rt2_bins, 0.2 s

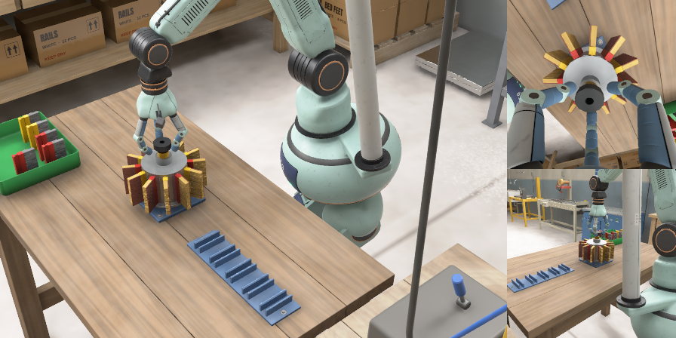R 394 121 168, -1 0 -100, 84 -54 -1, 53, tips 0 -34 146, 30 18 146, -30 18 146. Base. Camera 528 1509 1120, -20 -78 -60, -97 25 0

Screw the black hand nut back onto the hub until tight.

0 128 128 128 128 128 214 160 128 128 128 128 128 128 128 128 128 128 128 128
